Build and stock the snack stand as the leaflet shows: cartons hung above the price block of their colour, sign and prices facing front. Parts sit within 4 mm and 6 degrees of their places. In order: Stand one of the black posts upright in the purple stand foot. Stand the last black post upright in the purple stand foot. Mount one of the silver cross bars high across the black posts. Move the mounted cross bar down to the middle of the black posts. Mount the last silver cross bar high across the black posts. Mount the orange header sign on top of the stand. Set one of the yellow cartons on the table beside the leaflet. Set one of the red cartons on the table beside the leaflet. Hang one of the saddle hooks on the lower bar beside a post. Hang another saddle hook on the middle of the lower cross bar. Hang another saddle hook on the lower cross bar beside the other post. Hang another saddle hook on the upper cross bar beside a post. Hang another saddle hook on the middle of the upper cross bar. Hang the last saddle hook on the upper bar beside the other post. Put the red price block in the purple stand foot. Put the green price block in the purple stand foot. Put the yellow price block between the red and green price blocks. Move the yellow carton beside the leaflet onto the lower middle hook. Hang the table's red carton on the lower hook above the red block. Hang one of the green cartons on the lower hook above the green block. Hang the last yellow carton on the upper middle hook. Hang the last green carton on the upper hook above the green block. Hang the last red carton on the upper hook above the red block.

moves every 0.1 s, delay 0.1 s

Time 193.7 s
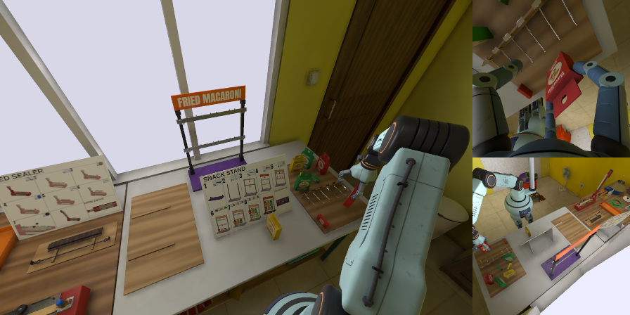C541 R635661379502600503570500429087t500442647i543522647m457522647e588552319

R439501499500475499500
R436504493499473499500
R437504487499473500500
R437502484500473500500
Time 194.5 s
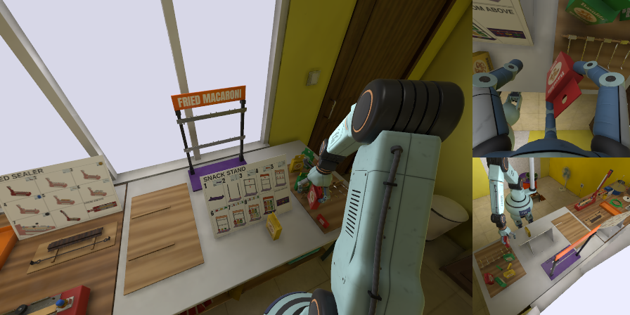C541 R583660370503600506600497499087t500442647i543522647m457523647e561532312

R456511465497477501500
R467522465495482501500
R481529475495490501500
R492529487496496501500
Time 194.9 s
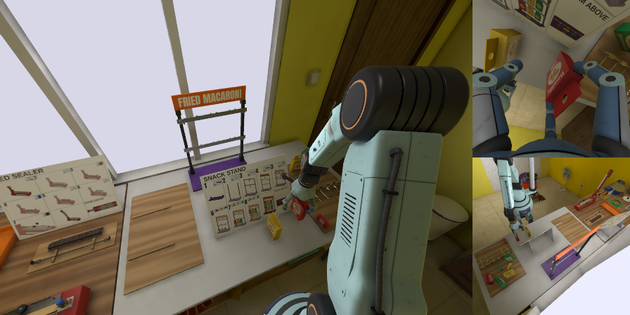C541 R564664355502600504594497533087t500442647i543522647m457523647e553528308

R498522496
R500512499
R500505500
R500501500
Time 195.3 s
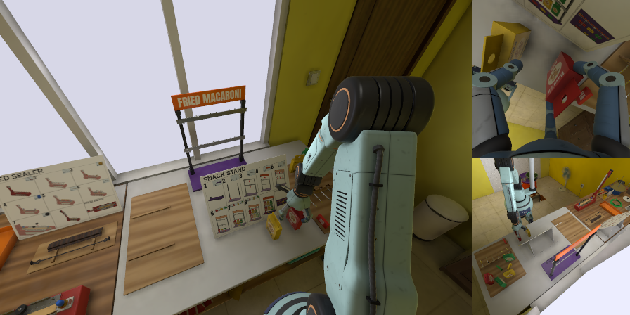C541 R562673352501600500593499536087t500442647i543522647m457523647e553533313

hold
hold
hold
R501503500
R501506501501501500500
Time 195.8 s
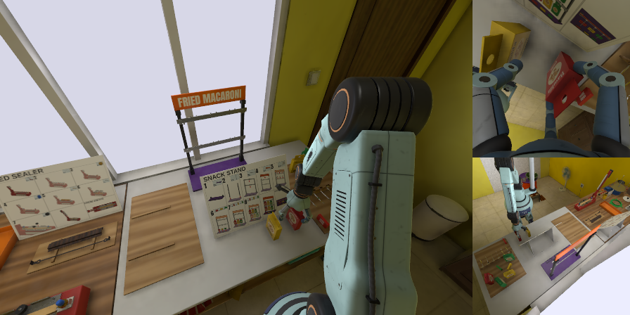C541 R562674352501600500593499536087t500442647i543522647m457523647e553533314

R501507501
R501506500
R501504500
R500503500
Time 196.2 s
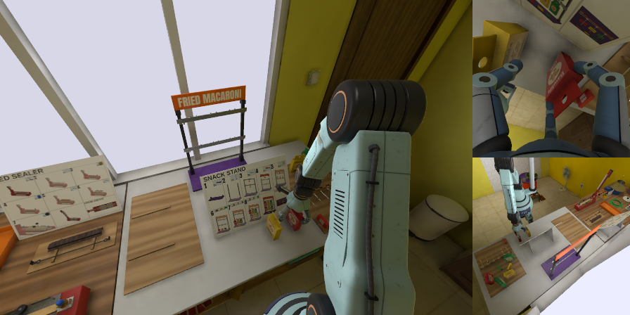C541 R563676352501600501593499535087t500442647i543522647m457523647e553535316

R500503500
R500503500
hold
hold
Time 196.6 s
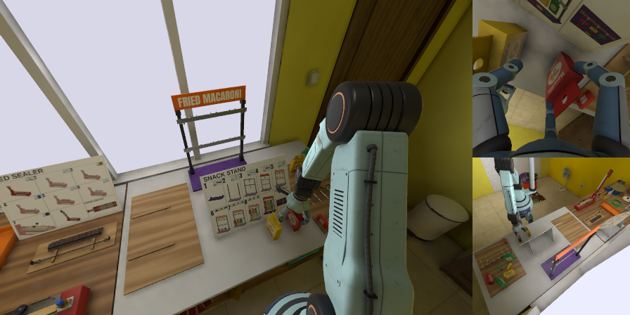C541 R563678352501600501593499535087t500442647i543522647m457522647e554536317

Ri493499500m507499500
Ri498500500m502500500
R499501500t500499500i501501500m499501500
R498501499t500496500i503502500m497502500
Rt500495500i504502500m496502500
R499499500t500499500i503502500m497502500
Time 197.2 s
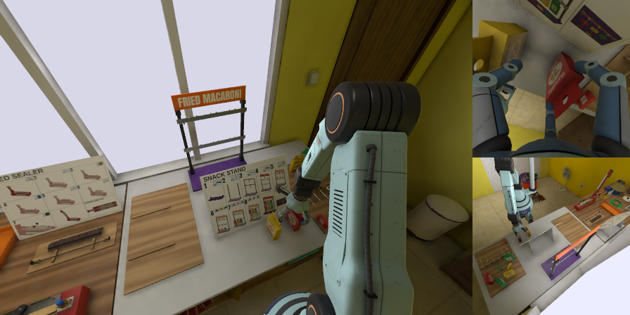C541 R562678352501600501593499536091t500441647i545523647m455523647e553536317

R500496501t500502500i505504500m495504500
R500492500t500503500m496504500
R500483500i502503500
R501476500t500502500m499502500
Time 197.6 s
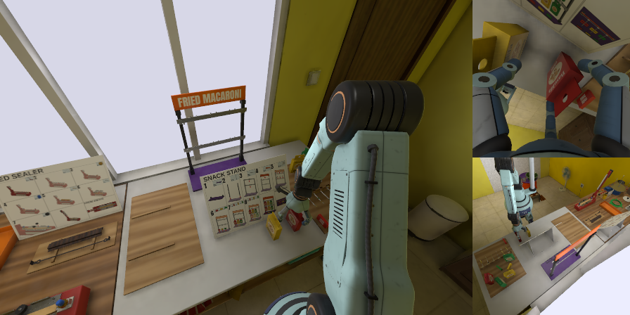C541 R562676352501600501593499536099t500440647i550527647m450527647e553534315

R504474502
R507475505i500501500
R509483506
R509491505
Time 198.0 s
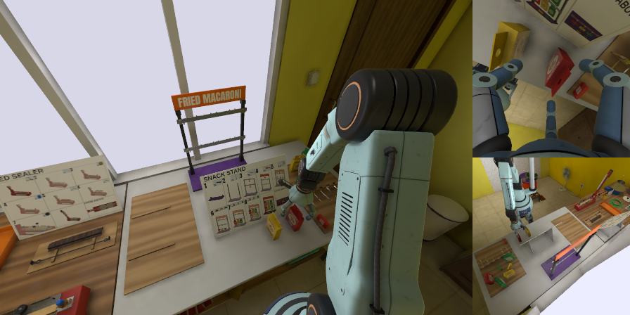C541 R564665353501600501593499536099t500442647i550528647m450529647e553528308

R505496503
hold
hold
hold
